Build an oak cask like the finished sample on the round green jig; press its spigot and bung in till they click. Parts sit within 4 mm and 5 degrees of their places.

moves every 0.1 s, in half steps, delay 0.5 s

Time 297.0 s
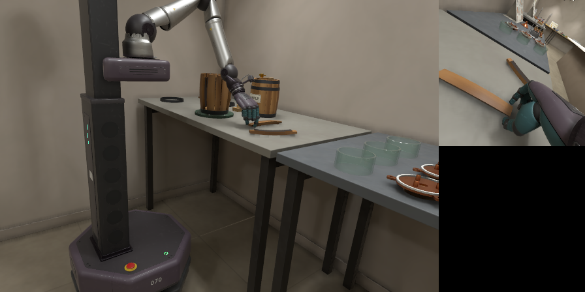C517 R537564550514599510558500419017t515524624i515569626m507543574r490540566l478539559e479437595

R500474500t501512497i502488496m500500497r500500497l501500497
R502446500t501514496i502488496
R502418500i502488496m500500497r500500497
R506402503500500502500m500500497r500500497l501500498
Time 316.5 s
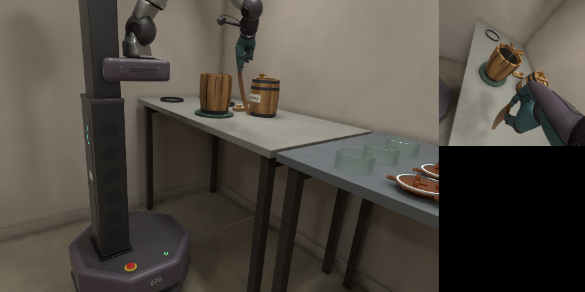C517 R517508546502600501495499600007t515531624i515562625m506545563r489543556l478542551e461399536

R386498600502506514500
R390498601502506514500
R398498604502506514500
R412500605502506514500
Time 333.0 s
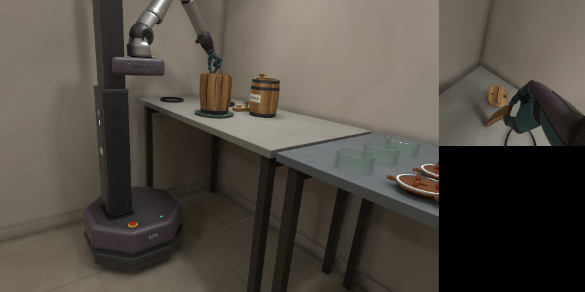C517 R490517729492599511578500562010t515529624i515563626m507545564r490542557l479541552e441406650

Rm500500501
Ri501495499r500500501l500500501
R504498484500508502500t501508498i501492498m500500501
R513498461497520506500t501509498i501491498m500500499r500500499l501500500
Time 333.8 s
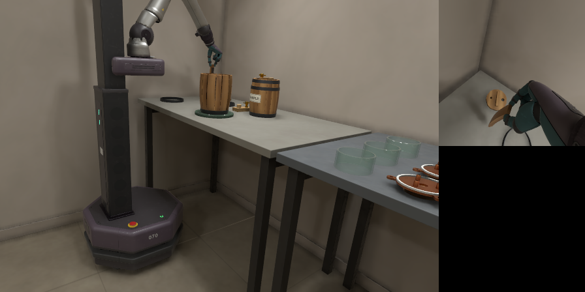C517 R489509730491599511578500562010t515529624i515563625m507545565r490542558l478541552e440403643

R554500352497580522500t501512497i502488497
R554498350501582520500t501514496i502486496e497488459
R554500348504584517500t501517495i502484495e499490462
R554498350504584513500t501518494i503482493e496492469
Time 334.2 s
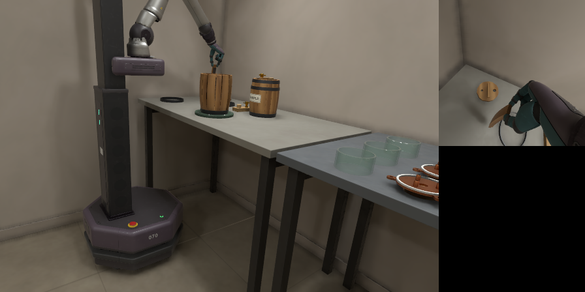C517 R494508716486598511591508540009t515530624i515562625m507545563r490543557l478541552e438401641

R552500350505584509500t502521493i504480492e495496479
R550498349503582504500e496498485
R550498351502584500500e499500492
R550498353499584496500t502518494i501483494m500501499e506502501
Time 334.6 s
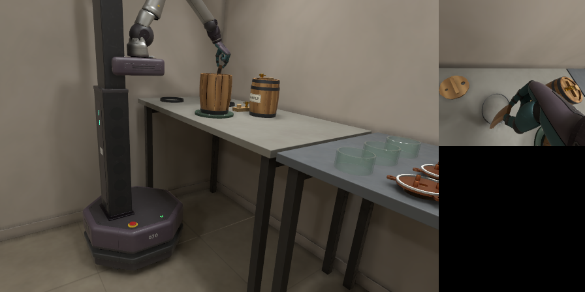C517 R504508690481596519597521491008t515530624i515562625m507545563r490543556l478541551e435398634

R548498353495584493500t502521493i501481493e515506508
R547500355493584493500t503522493e524512513
R544500365491580493500
R540498380489572494500t503521493
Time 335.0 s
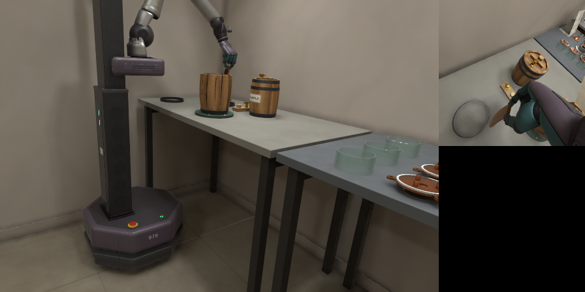C517 R513508664489594531579527444008t515530624i517561625m507545563r490543556l478541551e434397629

R531498389486566496500i504479492
R525498386482568498500t502518495i503482494r500500499
R513498383480570497500t501511497i502489497
R499498387478570499500t501509497i501491497
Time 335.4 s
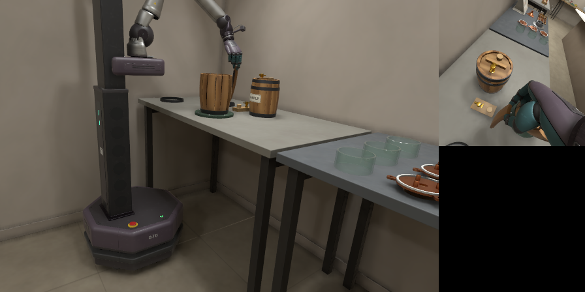C517 R523508637509595529540523412008t515530624i515562625m507546562r490543556l478541551e436397629

R483498401480564501500e540524499
R469498417481556504500
R457502446485544504500
R451506477490528503500
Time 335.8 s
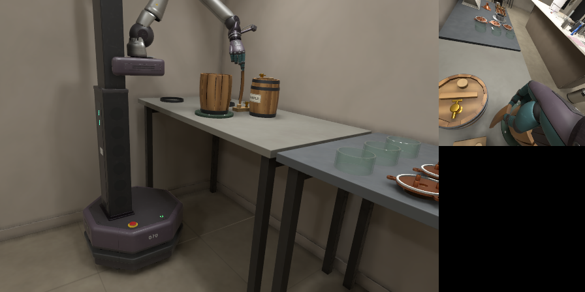C517 R529508616521597514499514401008t516530624i516562626m507546562r490543556l478541551e444401632

R447510505494516501500
R449510518
R457510519
R468508516
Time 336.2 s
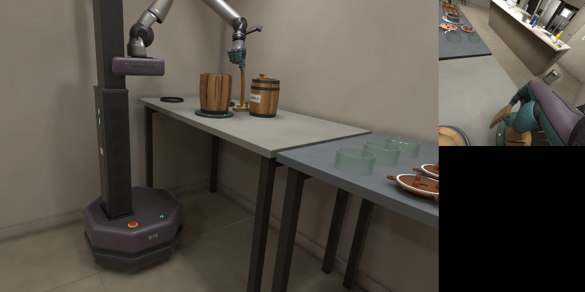C517 R526508598521598493461502408009t515530624i515562625m507546562r490543556l478541551e451406632

R479506509
hold
hold
hold
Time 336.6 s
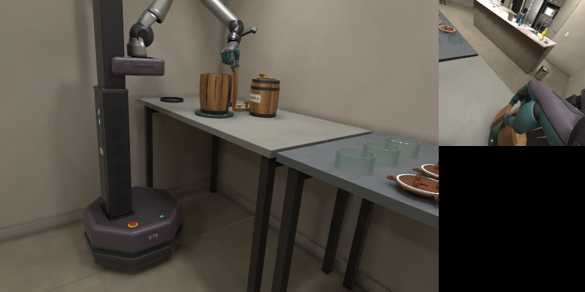C517 R517510598520597488452499412009t515530624i515562625m507546562r490543556l478541551e450405633

R496498501499502504500
R494496503499502506500
R491496505
R487496504
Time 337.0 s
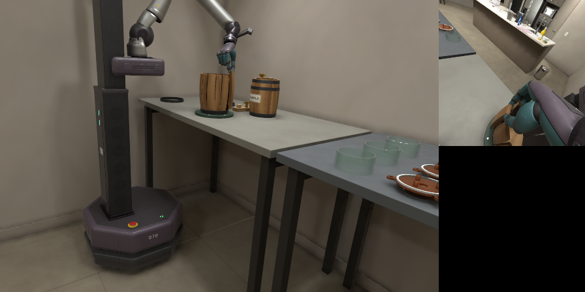C517 R513511600519597488452498412009t515530624i515562625m507546562r490543556l478541551e448404634

R485498506
R483500506
R483502508498500498500
R483502508499500496500
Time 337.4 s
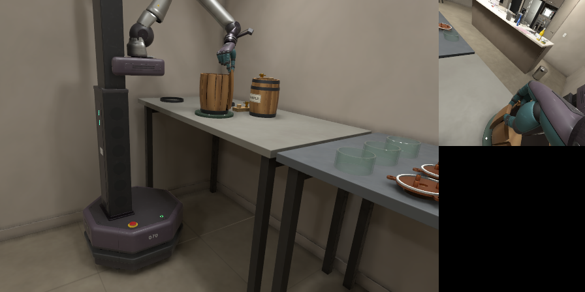C517 R513511600517598487452497413009t515530624i515562625m507546562r490543556l478541551e448404634

R483504506497500494500
R485504504
R490504503
hold
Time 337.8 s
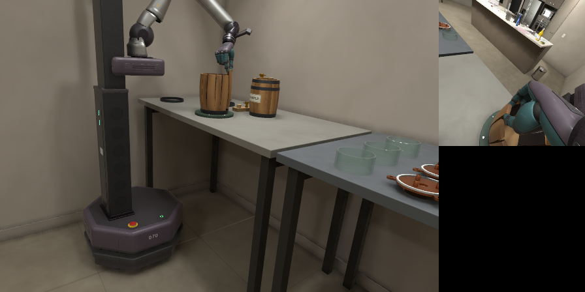C517 R511511602517598487452497413009t515530624i515562625m507546562r490543556l478541551e447404634

hold
hold
hold
hold
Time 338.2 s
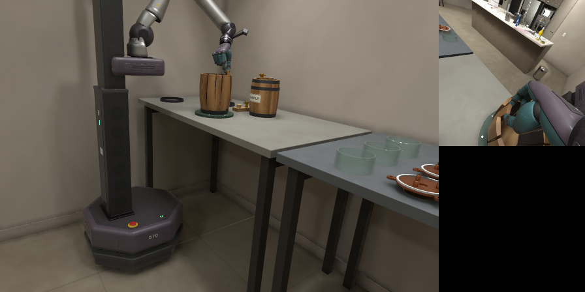C517 R508512603520597486452497413009t515530624i515562625m507546562r490543556l478541551e445403635

R498500498
R498504500
R498510500
R498512500498500498500
R496512499
R496508499
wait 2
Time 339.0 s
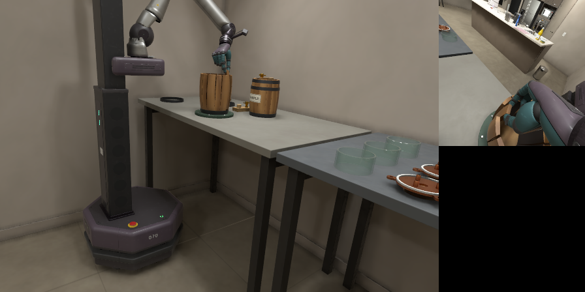C517 R508512603520597486451497413009t515530624i515562625m507546562r490543556l478541551e445403635

hold
R498504498
R498510498
R498514500
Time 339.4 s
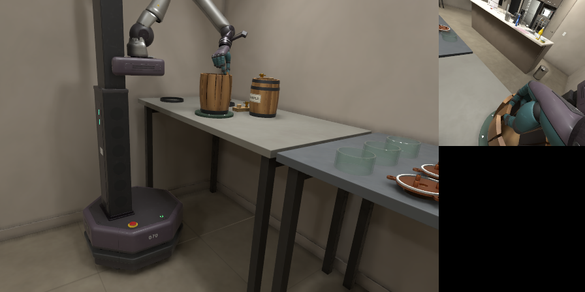C517 R508514603520597485451496413009t515530624i515562625m507546562r490543556l478541551e446404636

R498514500
R498512500
R496508499
hold
R498500498
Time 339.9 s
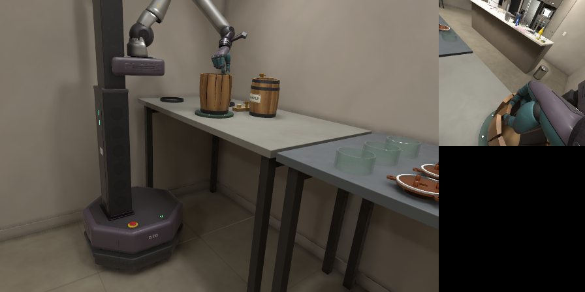C517 R508516603521597485451496413009t515530624i515562625m507546562r490543556l478541551e447404636

hold
R500500498
hold
hold
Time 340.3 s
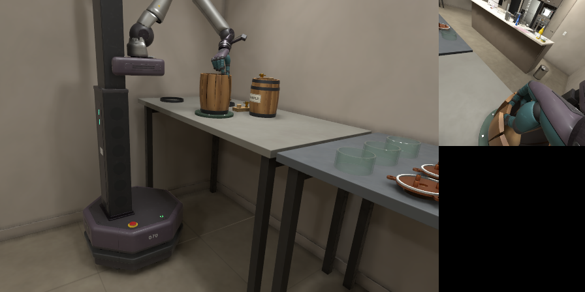C517 R507518603520597485451496413009t516530624i515562625m507546562r490543556l478541551e448405637

hold
hold
R496500499
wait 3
Rt501507498i501493498
R498496500t500502500i500498500
R494476501t500499500i500501500
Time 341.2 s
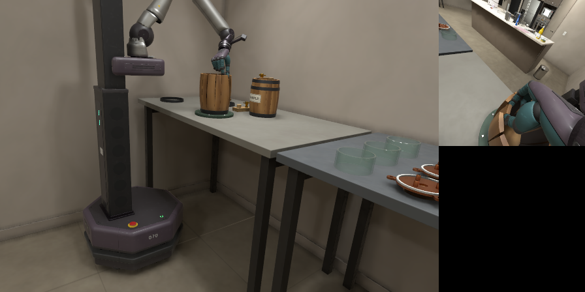C517 R507518603520597485451496413009t516530624i515562625m507546562r490543556l478541551e448405637

R490454503t500497500i500503500
R490440503t500495500i500505500
R494440501t500495500i500506500m500499505r500498504l500500503
R498460500t500497500m500499506r500499504l500499503
Rm500498508r500498507l501498506
Rm499499507l500499503
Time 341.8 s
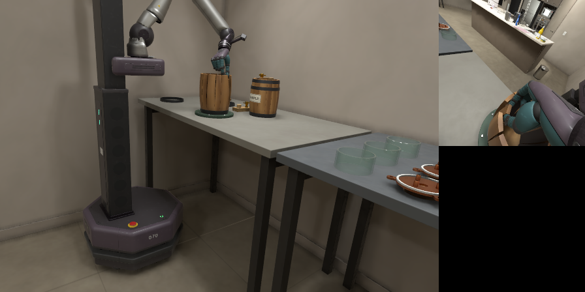C517 R507517604520597485451496413011t515529624i515563626m507546562r490543556l478541551e447405637

Rr500500504l500500503
Rr500500502l500500502
R498498498m500500502r500500502
Rt500496501i500505501m500500505
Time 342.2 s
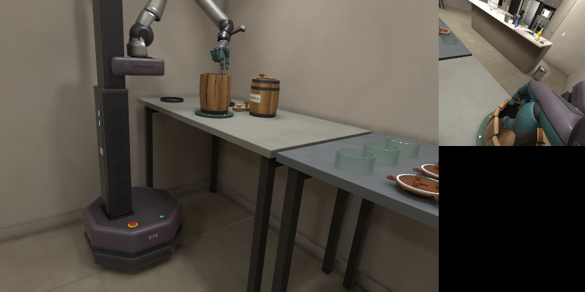C517 R506507604521597485452497413018t515524624i515569626m507545566r490542559l478541553e441400634

Rt499486502i502517502m499504522
Rt500473501i505528500m498527543l501500501
Rt500469498i505526498m499552546r500500501
Rt500477497i503518497m501553529
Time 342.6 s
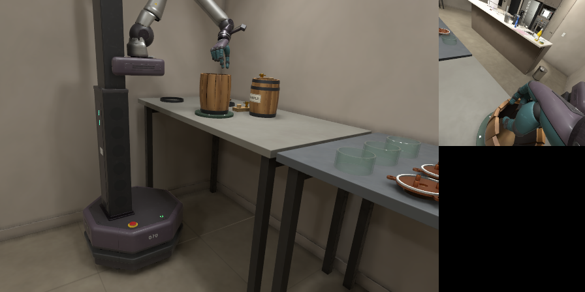C517 R506507604521597485451496413018t515524624i515570626m506543573r490541564l478540558e441400634

Ri504510498m502540509
Rm502519500
hold
R496500501t500505501i501492501m500493500
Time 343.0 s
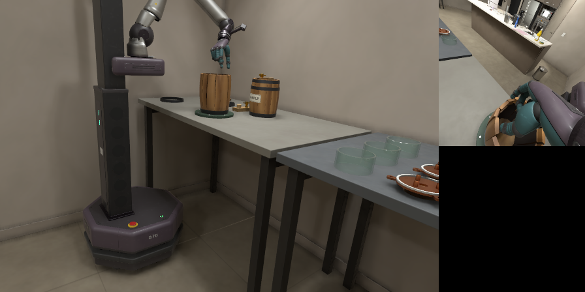C517 R506507604521597485451496413053t515505626i519592627m505555607r490541565l479540559e440400634

R481500520502494502500t500511501i500488501m500488500e483494508
R462500543502484502500t500515501i500486501m500488500
R438498575503474504500t500513500i500488500m500488500
R419498596505466507500t500512500i500488500m500488500
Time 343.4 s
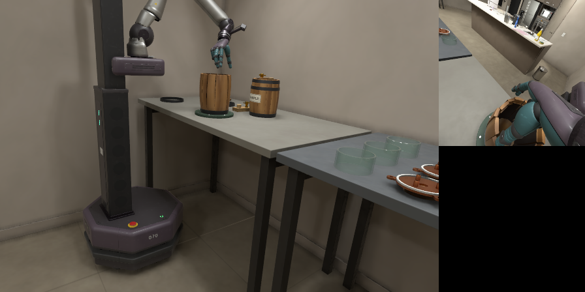C517 R506507604521597485451496413096t515488623i523606624m506605625r490541566l479540559e440400634

R407506611505460509500t500513500i500489500m500488500
R402516614505458509500t500513500i500489500m500488500
R404534614503456510500t500511500i500488500m500488500
R409550611503456510500t500510500i500488500m500488500
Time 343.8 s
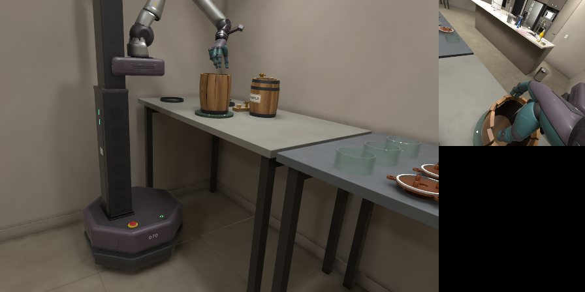C517 R502507609520597487457497410077t515501624i523592626m506593625r490541566l479540559e438399635

R411564609503456510500t500509500i500494500m500493500
R412572605503458510500t500508500i500494500m500495500
R412574605503458510500t500503500m500497500e509524570
R413574606500458512500t501500500i500498500m500499500e508530580
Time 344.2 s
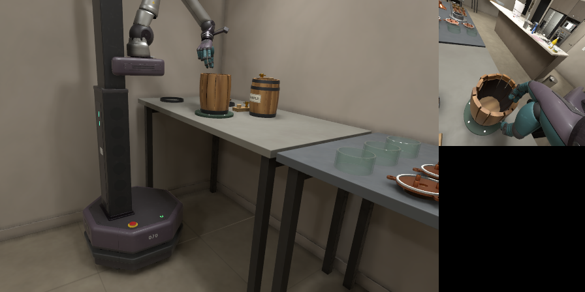C517 R486509630518598494480498402048t515515624i523578626m506578625r490541566l479540559e426395634

R413574606500458512500t501506499i500496499m500496499r500500499
R413574606501458510500t500501500i500499500m500499500r500499500
R413574606501456510500t500506499i500497499m500497499r500500499
R413574606499456510500t500498500i500501500m500501500r500500501
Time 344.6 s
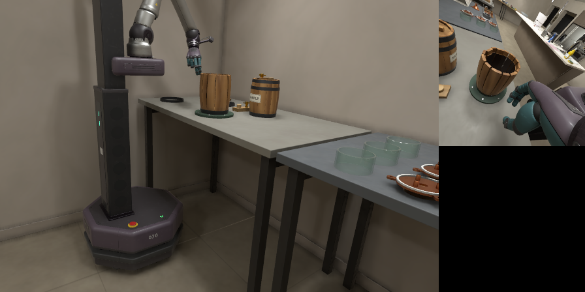C517 R470520650513599499507498400028t515526624i523568626m506569625r490541566l479540559e425396641

R419578598499460510500
R428580587497466508500m500501501e482570592
R450576558499476506500e484564577
R472566531499486504500
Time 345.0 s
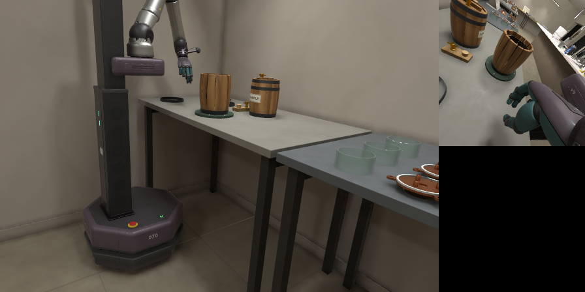C517 R454534670507600501534499406022t515529624i523565625m506566625r490540566l479540559e427403656

R491542509
R498518500
hold
hold
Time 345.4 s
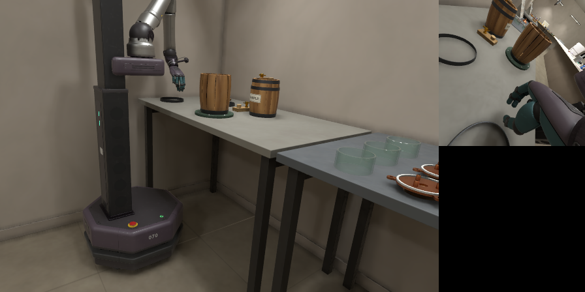C517 R440548688501600500555499417024t515527624i523566625m506566625r490540566l479540559e426414673

hold
hold
R500498498
R502498498
